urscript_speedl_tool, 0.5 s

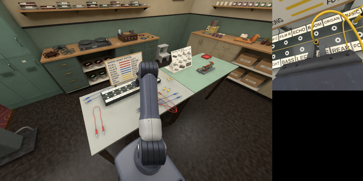R -20 670 757, -33 78 54, 85 0 52, 13. Base. Head -31 45. Camera 762, 0 71 71, 100 0 0

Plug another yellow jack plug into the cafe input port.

speedl(in_tool([-0.015, 0.001, 0.019, 0.00, 0.00, 0.00]), a=5)
rq_move(255)
set_base([0.000, 0.000, 0.000])
set_head([0.00, 0.00])
